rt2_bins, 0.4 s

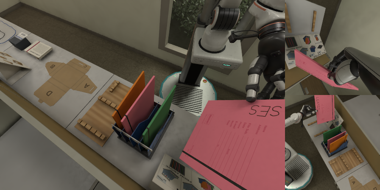R 642 23 513, 90 -40 -14, 30 83 -48, 3, tips 21 53 176, 34 76 177, 9 77 177, -14 60 80, -31 59 72. Base. Camera 897 -220 874, -47 -17 -86, -26 97 -5

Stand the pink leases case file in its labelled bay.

0 114 76 182 167 107 143 255 128 128 128 128 128 128 128 128 128 128 128 128 128 128 128 128 128 128
